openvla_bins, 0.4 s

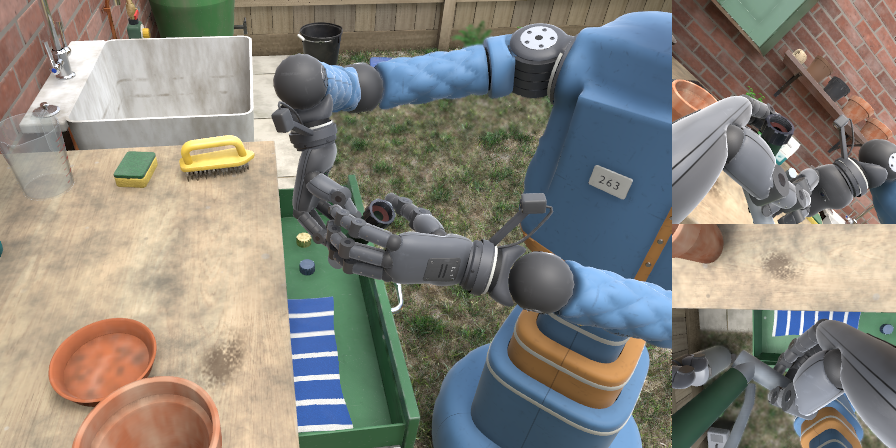R 20 18 764, 68 73 -9, -54 58 61, 17, tips 17 28 123, 25 61 125, 6 61 124, -14 43 57. L 38 -16 680, -62 -51 59, 77 -27 57, 78, tips 16 1 123, 28 -94 124, 6 -94 124, -17 -96 121. Camera 853, 2 -77 -64

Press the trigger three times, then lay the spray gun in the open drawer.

128 128 128 128 128 128 6 128 128 128 128 128 128 128 128 128 128 128 128 138 137 118 128 128 128 208 128 128 128 128 128 128 128 128 128 128 128 128
